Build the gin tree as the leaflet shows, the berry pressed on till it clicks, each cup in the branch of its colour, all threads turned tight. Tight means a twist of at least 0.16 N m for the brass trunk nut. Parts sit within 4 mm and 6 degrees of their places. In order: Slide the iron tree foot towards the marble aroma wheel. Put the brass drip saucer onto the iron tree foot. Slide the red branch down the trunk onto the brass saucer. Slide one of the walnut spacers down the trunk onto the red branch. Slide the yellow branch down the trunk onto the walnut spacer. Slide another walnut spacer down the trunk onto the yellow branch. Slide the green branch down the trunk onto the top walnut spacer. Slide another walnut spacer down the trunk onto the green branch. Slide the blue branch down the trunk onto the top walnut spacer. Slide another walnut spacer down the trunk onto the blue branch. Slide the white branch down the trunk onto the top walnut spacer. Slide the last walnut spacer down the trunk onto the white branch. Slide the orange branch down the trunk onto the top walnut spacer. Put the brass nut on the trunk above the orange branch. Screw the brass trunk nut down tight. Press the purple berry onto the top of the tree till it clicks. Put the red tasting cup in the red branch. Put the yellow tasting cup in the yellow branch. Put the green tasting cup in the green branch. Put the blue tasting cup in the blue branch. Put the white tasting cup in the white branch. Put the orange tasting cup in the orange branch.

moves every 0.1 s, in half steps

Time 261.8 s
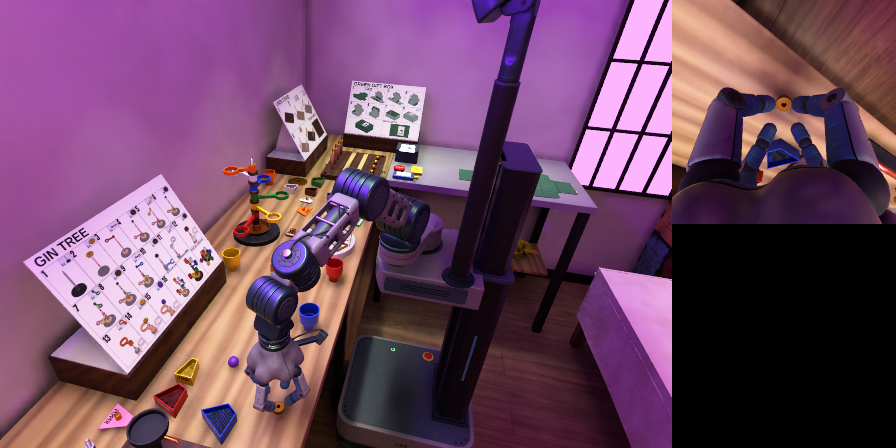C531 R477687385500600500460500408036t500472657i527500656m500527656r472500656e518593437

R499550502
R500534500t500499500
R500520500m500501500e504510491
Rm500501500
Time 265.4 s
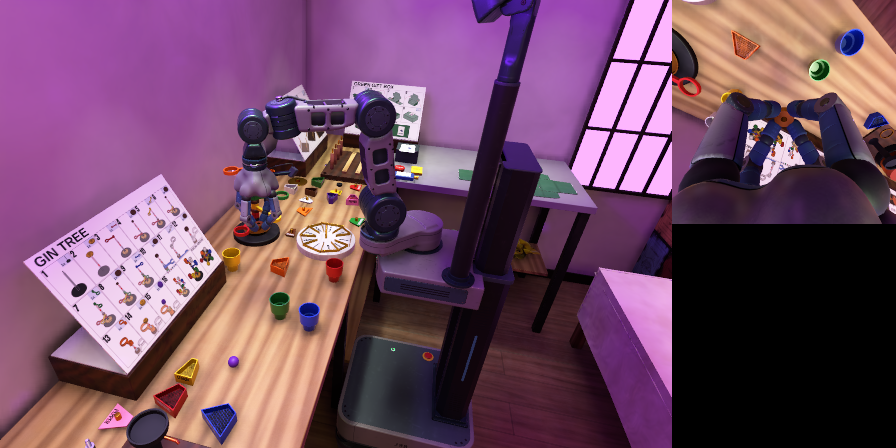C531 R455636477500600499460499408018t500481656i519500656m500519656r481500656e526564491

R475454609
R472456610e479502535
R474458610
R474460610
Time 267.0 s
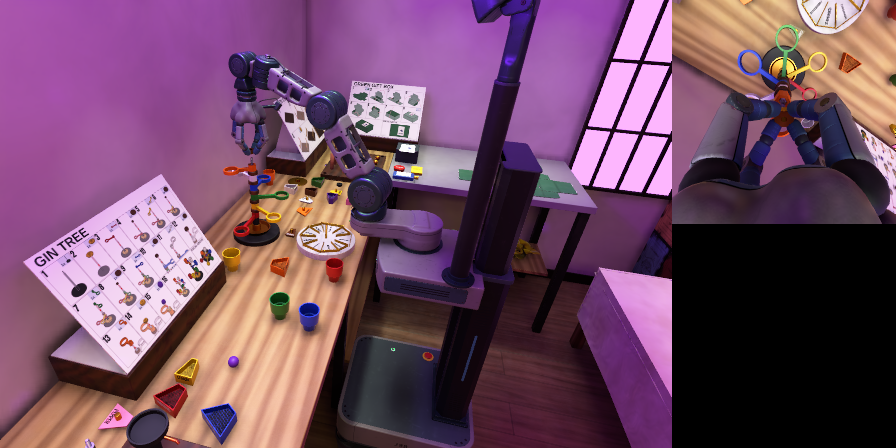C531 R436616563500600500460500408018t500481656i519500656m500519656r481500656e498575535

hold
hold
hold
R500506500i468499479r533499478
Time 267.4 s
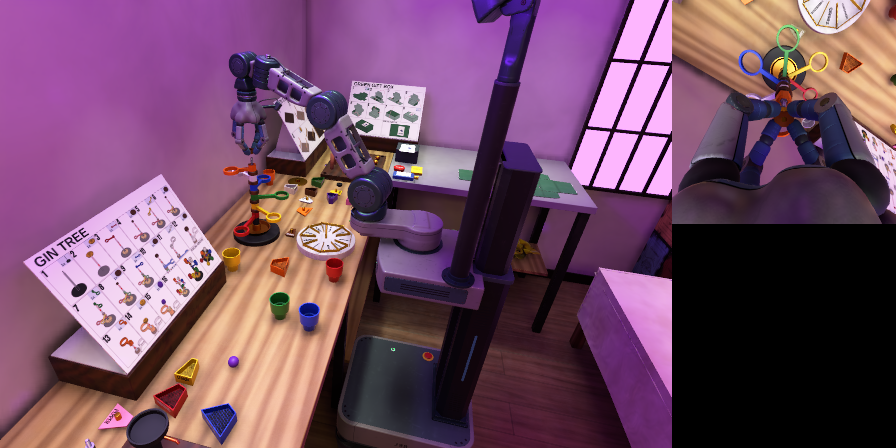C531 R436617563500600500460500408018t500481656i519500656m500519656r481500656e498575536

R500514500i468499479r533499478
R500516500i468499479r533499478
R500516500i468499479m500467477r533499478
R500516500i468499479r533499478
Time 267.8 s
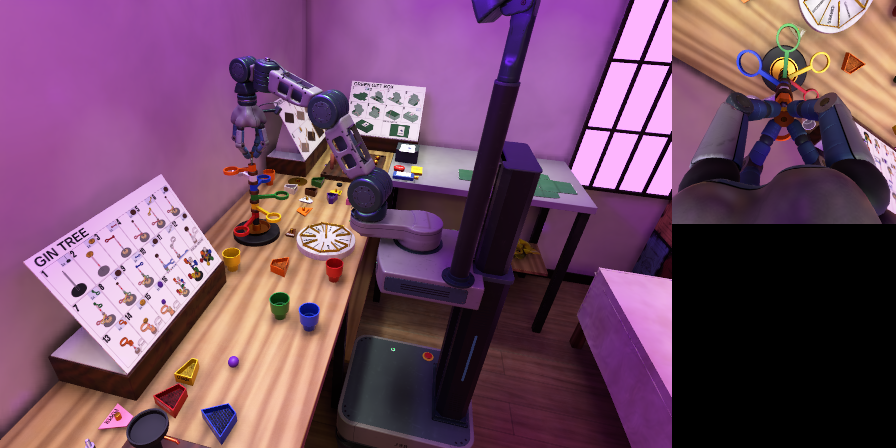C531 R436620563500600500460500408018t500481656i519500656m500519656r481500656e499574535

R502512501i468499479r533499478
R502506501i468499479r533499478
Ri468499479r533499478
R500500500i468498479r533498478
Ri468498479r533498478
Ri468498479r533498478
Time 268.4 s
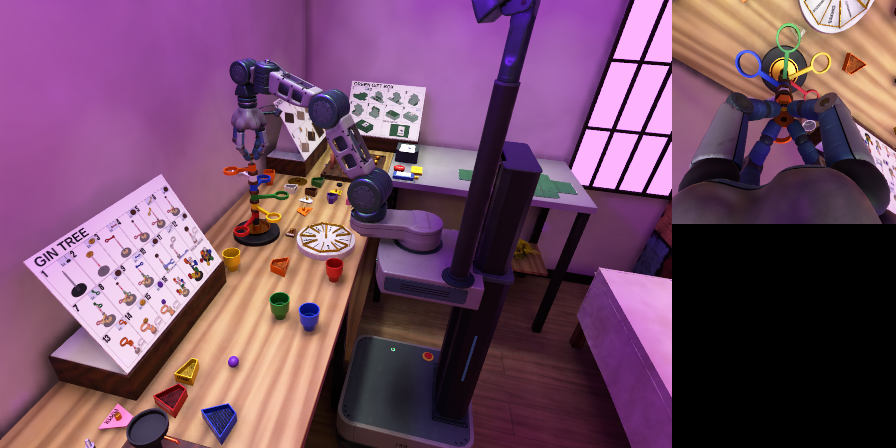C531 R436622563500600500460500408018t500481656i519500656m500519656r481500656e500574534

R500504500i468498479r533498478
R500510500i468498480m500467478r532498479
R500514500t500520490i468498480r532498479
R500516500i468498480r532498479
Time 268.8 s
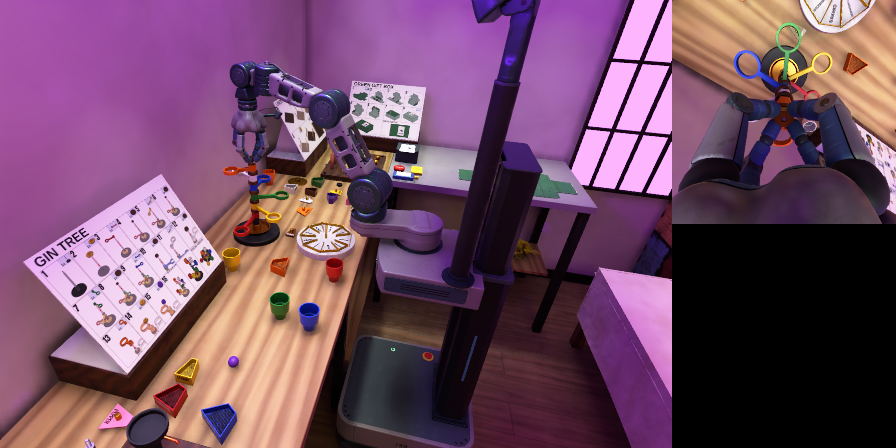C531 R436624563500600500460500408019t500481656i519500656m500519656r481500656e500573534

R501514498500524500500i469498480r532498479
R500506500500566500500i469498479r532498479e495504485
R500502500500598500500i469498479r532498479
R500502500500608500500t500519489i469498479r532498479
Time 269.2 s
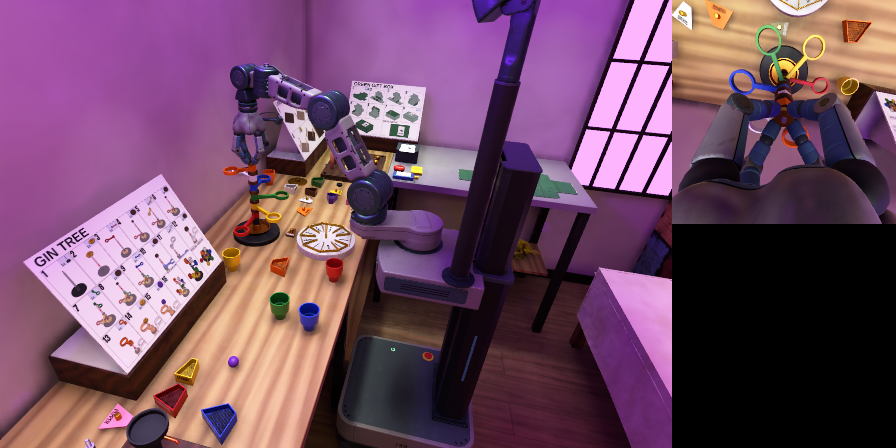C531 R436625563500600500420500440018t500481656i519500656m500519656r481500656e499574532

R500502500500608500500i469498480m499468479r532498479
R500502500500610500500i469498480r532498479e494508493
R500502500500610500500i469498480r532498479
R500502500500608500500i469498480r532498479
